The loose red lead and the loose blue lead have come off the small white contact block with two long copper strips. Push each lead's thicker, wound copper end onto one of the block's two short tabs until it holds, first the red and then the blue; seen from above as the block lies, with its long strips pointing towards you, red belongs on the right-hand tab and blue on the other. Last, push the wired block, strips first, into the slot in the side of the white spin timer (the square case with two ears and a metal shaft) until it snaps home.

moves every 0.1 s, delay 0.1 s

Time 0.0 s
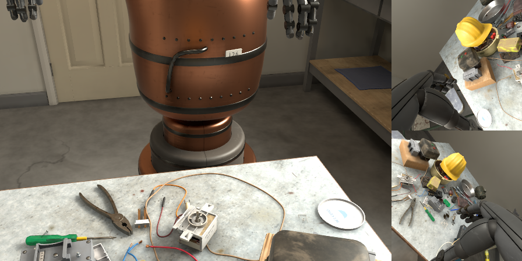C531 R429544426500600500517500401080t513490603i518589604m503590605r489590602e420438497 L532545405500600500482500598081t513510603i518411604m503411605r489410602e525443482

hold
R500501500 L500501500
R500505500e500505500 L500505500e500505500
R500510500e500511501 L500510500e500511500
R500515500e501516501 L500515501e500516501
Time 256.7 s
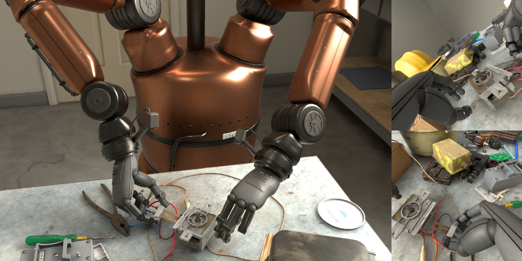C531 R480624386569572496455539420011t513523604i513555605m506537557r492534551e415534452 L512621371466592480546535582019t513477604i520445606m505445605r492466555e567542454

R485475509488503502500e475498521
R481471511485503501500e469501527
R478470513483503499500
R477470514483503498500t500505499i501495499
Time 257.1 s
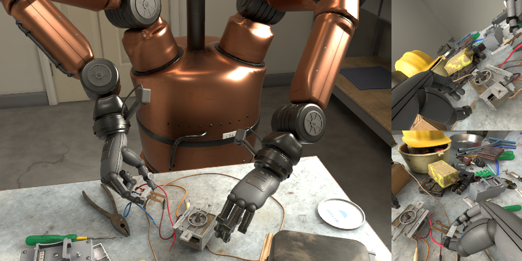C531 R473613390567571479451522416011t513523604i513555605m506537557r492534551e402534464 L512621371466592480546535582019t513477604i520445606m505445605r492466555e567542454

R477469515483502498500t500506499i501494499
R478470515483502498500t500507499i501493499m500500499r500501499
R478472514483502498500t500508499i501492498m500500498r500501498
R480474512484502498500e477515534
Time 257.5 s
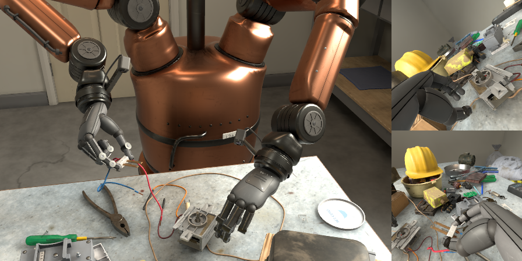C531 R465601395568563462448505415010t513523604i513555605m506537557r492535551e393535475 L512621371466592480546535582019t513477604i520445606m505445605r492466555e567542454

R482477511486502498500t501509498i501491497m500500498r500500498e480516532
R485481509489501498500m500500498r500501498e485514527
R488484508491501499500t501508498i501493498m500501498
R491488506493501499500t501505499i501496499m500501500
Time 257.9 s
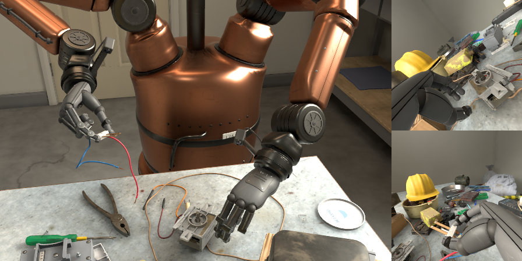C531 R456590400568552448446487417010t513523604i513554605m506537554r492536548e384541491 L512621371466592480546535582019t513477604i520445606m505445605r492466555e567542454

R493492504495501499500t501504499i501497499m500500501r500499501
R496495502497500499500m500499503r500499502
R499498501r500499503
hold
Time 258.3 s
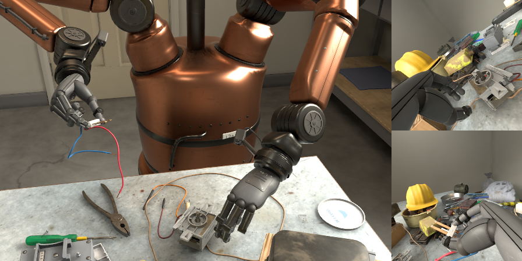C531 R454587401568547444445483419010t513523604i513555605m506537555r492535548e383543495 L512621371466592480546535582019t513477604i520445606m505445605r492466555e567542454

hold
hold
hold
hold
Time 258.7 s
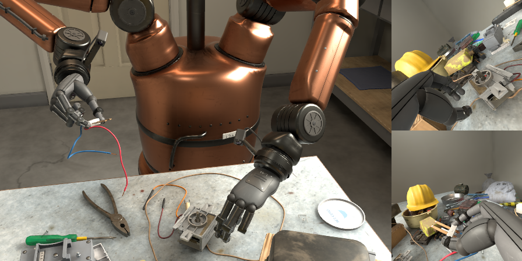C531 R454587401568547444445483418010t513523604i513555605m506537556r492535550e383543495 L512621371466592480546535582019t513477604i520445606m505445605r492466555e567542454

hold
hold
hold
hold
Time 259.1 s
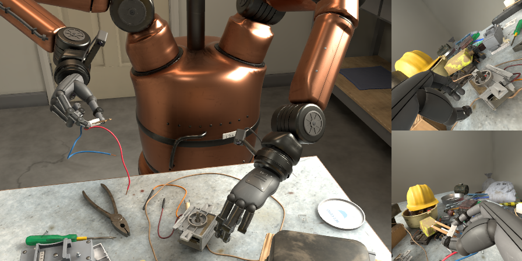C531 R454587401568547444445483418010t513523604i513555605m506537556r492535550e383543495 L512621371466592480546535582019t513477604i520445606m505445605r492466555e567542454

hold
R501500500503501504500
R501500500506501508500
R502500500509500511500
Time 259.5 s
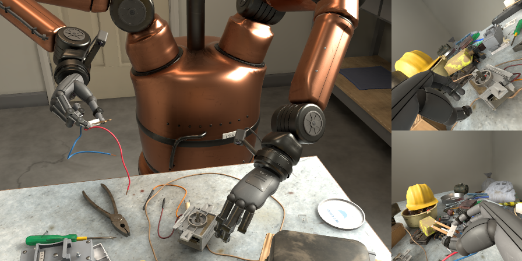C531 R454587401567549444445483418010t513523604i513555605m506537556r492535550e384541494 L512621371466592480546535582019t513477604i520445606m505445605r492466555e567542454

R501500499510500513500
R501500499511500514500
R502500500512501515500
R502500500511501515500
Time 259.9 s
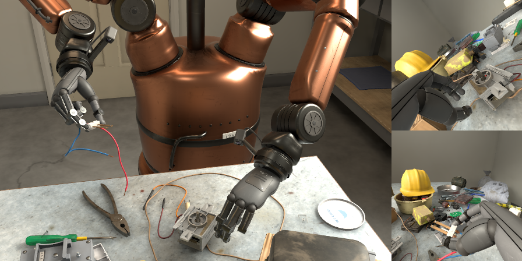C531 R454588401556568453447485416010t513523604i513555605m506537556r492535550e394521490 L512621371466592480546535582019t513477604i520445606m505445605r492466555e567542454

R501500499511500514500i500495499
R501500499511501514500i500496499m500500501
R501499499511501514500
R502500499511501514500
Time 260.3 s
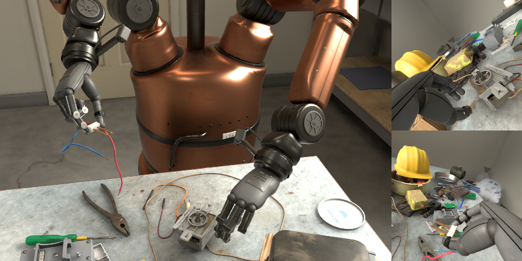C531 R454589401539585465449488415010t513523604i513555605m506537556r492535550e411505486 L512621371466592480546535582019t513477604i520445606m505445605r492466555e567542454

R501500499511501514500
R501501499511500514500
R502502499512500514500
R503503499512501514500
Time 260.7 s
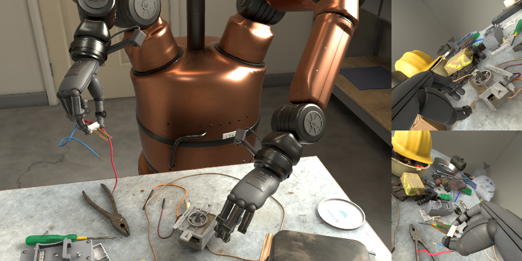C531 R453589401520596479451491413010t513523604i513556605m506537557r492535550e419501483 L512621371466592480546535582019t513477604i520445606m505445605r492466555e567542454

R504505498511501514500
R510512496510501511500e501518470
R516518492508502507500e502524464
R519522489505502504500
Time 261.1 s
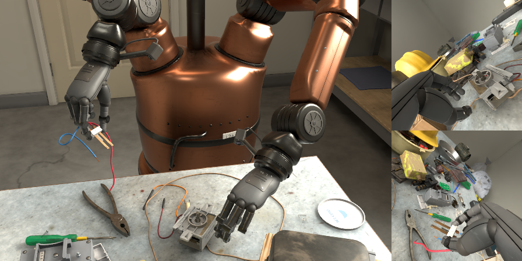C531 R455592400501600495451497413010t513523604i513556605m506537557r492535550e421506472 L512621371466592480546535582019t513477604i520445606m505445605r492466555e567542454

R520523489504502502500
R520524489503502502500
R520524489503502501500
R520524489503502499500
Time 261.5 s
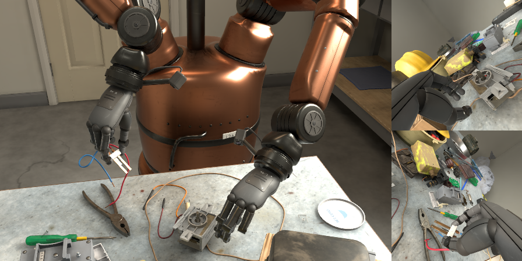C531 R463602396496600503448500414010t513523604i513556605m506537557r492535550e425516458 L512621371466592480546535582019t513477604i520445606m505445605r492466555e567542454

R519523489502503497500
R517520490500504491500
R514518492499505485500e492519492
R512517493498505483500t500505499i501495499
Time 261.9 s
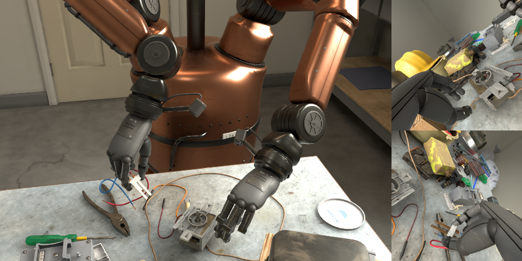C531 R472612391502600506445506417010t513523604i513556605m506537557r492535550e429526449 L512621371466592480546535582019t513477604i520445606m505445605r492466555e567542454

R510516493498505483500t500504499i501496500
R509513494498503483500
R506511496498502482500
R503509498497502482500
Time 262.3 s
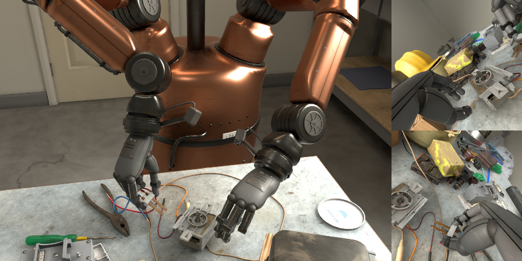C531 R478619387531595502443520421010t513524604i513556606m506537557r492535550e422534448 L512621371466592480546535582019t513477604i520445606m505445605r492466555e568542454

R502508498497502482500
R503507498498502482500
R502507498498502483500e479519506
R502507499498501484500
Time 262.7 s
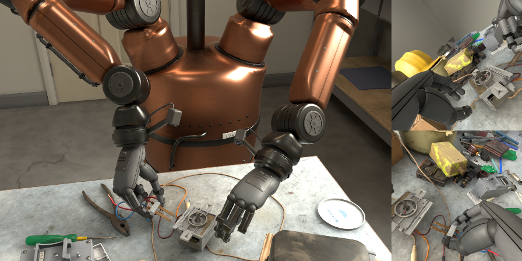C531 R480622386552586498446531421010t513523604i513556606m506537557r492535550e416538450 L512621371466592480546535582019t513477604i520445606m505445605r492466555e567542454

R502506499498501486500
R502505499498501489500
R501503499498501492500
R500502500499500495500
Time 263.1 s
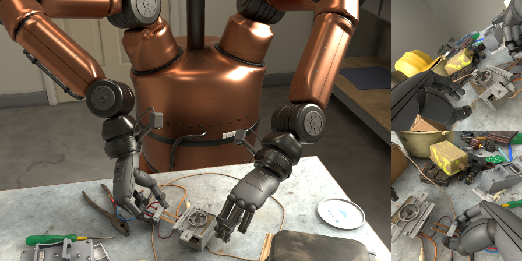C531 R481625386569572494452539421010t513523604i513556606m506537557r492535550e408547452 L512621371466592480546535582019t513477604i520445606m505445605r492466555e568542454

hold
Ri500495498
hold
hold
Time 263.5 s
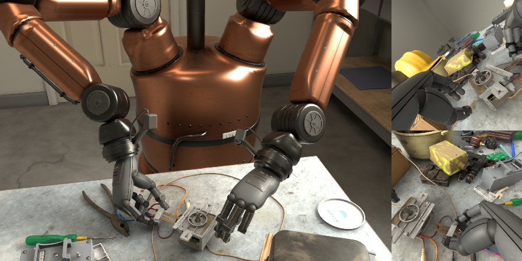C531 R481625386571570494454540421010t513523604i513556606m506537557r492535550e407547453 L512621371466592480546535582019t513477604i520445606m505445605r492466555e568542454

hold
hold
hold
R504501499500501500500 L498500501t500496500i500506500m500505500
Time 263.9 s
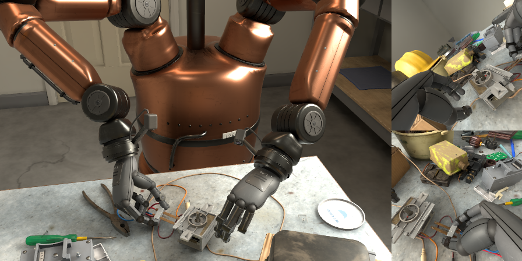C531 R481625386571570494454540421010t513523604i513555605m506537557r492535550e407547453 L512621371466592480546535582019t513477604i520445606m505445605r492466555e568542454

R507502497 L497499502
R507501496 L497499503i500506500m500505500
R505500497 L497499503t500497501i500506500m500505500
R505500498 L497500503t500497501i500506500m500505500
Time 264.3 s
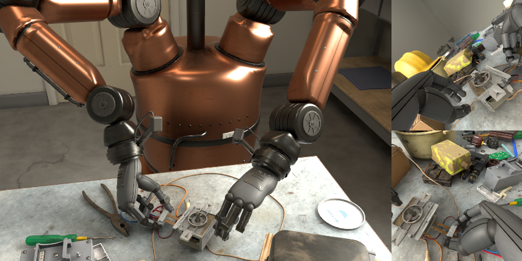C531 R483626385571570493453540421010t513523604i513555605m506537557r492535550e409549451 L511621371466592480546535582011t513474604i520450606m505450605r492466555e567542454

R505500498 L498500503t500496500i500507500m500505500
R504500498 L498499502t500494500m500506500
R504500498 L498499502t500494499
R504500498 L498499502t500494500
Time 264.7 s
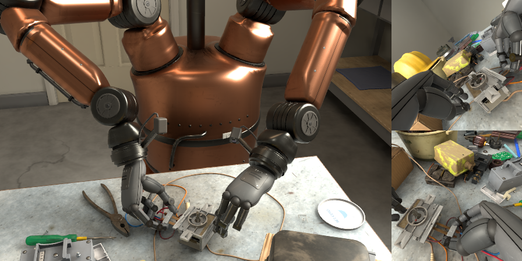C531 R485626383571570493453540421010t513523604i513555605m506537557r492535550e411549449 L510621372466592480546535582000t513469605i520457606m505456606r492466555e567541454

R504499498 L498499502t500498499i500502499m500501499
Lt500494498i499504499m500503498r500500499
Lt501490496i498505498m500505497r500500497
L500500500t500494498i499503499m500503499
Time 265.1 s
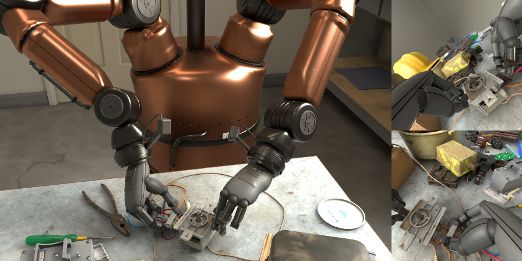C531 R487626383571570493453540421010t513523604i513555605m506537557r492535550e412549449 L510621373466592480546535582000t513466604i520459605m505458605r492466555e566540454

Lt500496499i499502499m500502499
R500500500 Lt500497499r500500498
R501500500498500501500 Lr500499498
R502499500496499502500
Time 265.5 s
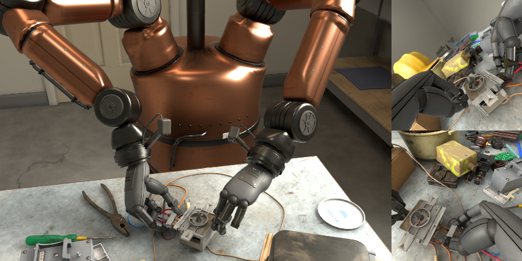C531 R487626383571570493453540421010t513523604i513555605m506537557r492535550e412550449 L510621373466592480546535582000t513466604i520459605m506459605r492466552e566540454

R502499500495499503500
R502499500494499503500
R502499500494500503500
R502499500494500503500
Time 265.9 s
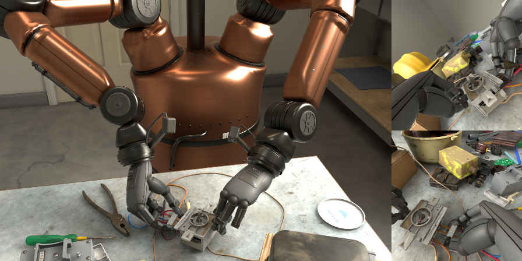C531 R487626382568572488452531418010t513523604i513555605m506537557r492535550e411551449 L510621373466592480546535582000t513466604i519459605m506459605r492465550e566540454

R502499500494500503500
R502499500494500503500
R502499500494500503500
R502500501494500503500
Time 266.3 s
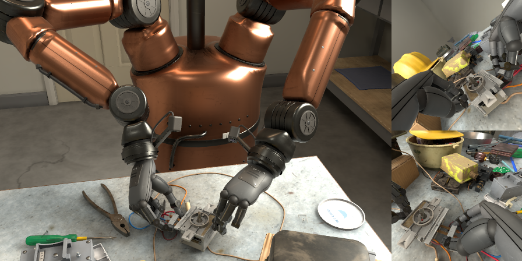C531 R488626382565574482451523416010t512523604i513555605m506537557r492535550e411553448 L510621373466592480546535582000t513466604i519459605m506459605r492465550e566540454

R502500500494500503500
R502500500494500503500e500509499
R502500500494500503500t501506499i501495499
R502500500494500503500i501494499m500500499
